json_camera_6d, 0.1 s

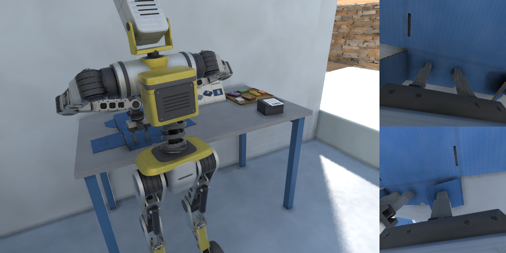R -126 14 1259, -18 94 30, 88 1 48, 0. L -251 73 1218, 8 90 42, 89 -25 37, 50. Base. Camera 575, -8 -90 -42
{"right": {"position": [-0.126, 0.014, 1.259], "rotation": [-0.449, -0.350, 0.822, 0.876, 0.009, 0.483], "gripper": 0.000}, "left": {"position": [-0.251, 0.073, 1.218], "rotation": [-0.443, -0.346, 0.827, 0.893, -0.255, 0.371], "gripper": 0.050}, "base": [0.000, 0.000, 0.000]}

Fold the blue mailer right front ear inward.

{"right": {"position": [-0.130, 0.028, 1.263], "rotation": [-0.449, -0.345, 0.824, 0.882, -0.023, 0.471], "gripper": 0.000}, "left": {"position": [-0.250, 0.081, 1.221], "rotation": [-0.442, -0.344, 0.829, 0.893, -0.255, 0.371], "gripper": 0.050}, "base": [0.000, 0.000, 0.000]}
